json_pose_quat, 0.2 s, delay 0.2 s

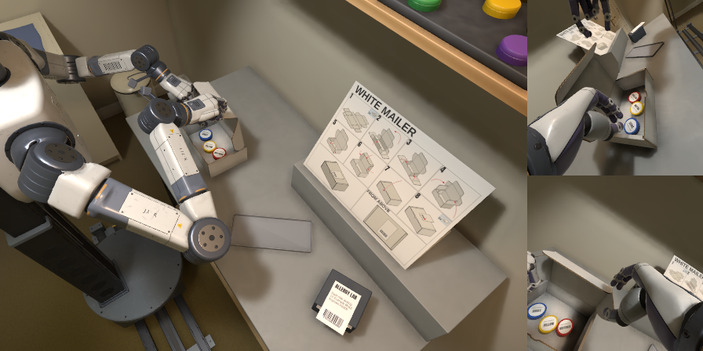R 478 -111 268, 36 17 -92, 93 4 37, 45, tips 15 17 125, 24 76 125, 6 77 125, -10 40 66, -21 39 59. L 472 88 128, 11 -20 -97, -42 88 -23, 4, tips 15 -37 125, 24 -56 126, 7 -56 125, -10 -40 66, -21 -39 59. Base. Camera 192 -782 997, 33 46 -82, 82 -57 0
{"right": {"position": [0.478, -0.111, 0.268], "rotation": [0.074, 0.666, 0.718, 0.188], "gripper": 0.045, "thumb": [0.015, 0.017, 0.125], "index": [0.024, 0.076, 0.125], "middle": [0.006, 0.077, 0.125], "ring": [-0.010, 0.040, 0.066], "little": [-0.021, 0.039, 0.059]}, "left": {"position": [0.472, 0.088, 0.128], "rotation": [0.030, -0.222, 0.968, -0.111], "gripper": 0.004, "thumb": [0.015, -0.037, 0.125], "index": [0.024, -0.056, 0.126], "middle": [0.007, -0.056, 0.125], "ring": [-0.010, -0.040, 0.066], "little": [-0.021, -0.039, 0.059]}, "base": [0.000, 0.000, 0.000]}

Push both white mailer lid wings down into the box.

{"right": {"position": [0.484, -0.152, 0.258], "rotation": [-0.059, 0.620, 0.760, 0.188]}, "left": {"position": [0.488, 0.158, 0.151], "rotation": [0.025, -0.314, 0.926, -0.208], "gripper": 0.003, "index": [0.024, -0.057, 0.125]}}
